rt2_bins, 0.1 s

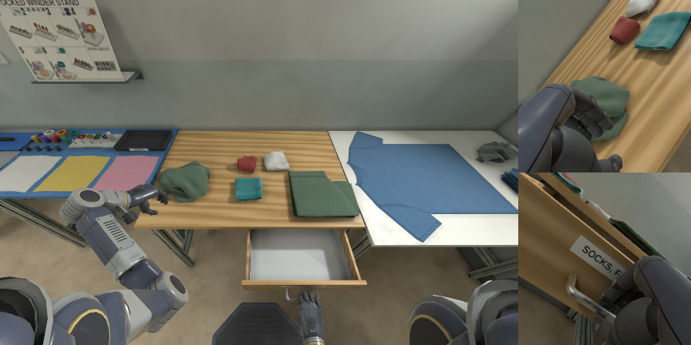R 208 -157 29, 58 -1 -82, 82 0 58, 5, tips 14 37 123, 18 57 125, 4 57 125, -13 60 122, -29 57 110. L 460 366 294, 8 -4 -100, -90 42 -9, 30, tips 14 -25 124, 21 -69 125, 4 -69 125, -13 -70 122, -28 -72 109. Base. Head 0 49. Camera 110 1 887, 66 0 -75, 0 -100 0

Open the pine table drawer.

0 128 128 128 128 128 128 180 128 126 128 129 130 128 128 130 128 128 130 128 129 130 128 128 128 128 128 128 128 176 128 128 128 128 128 128 128 128 128 128 128 128 128 128 128 128 128 128 128 128
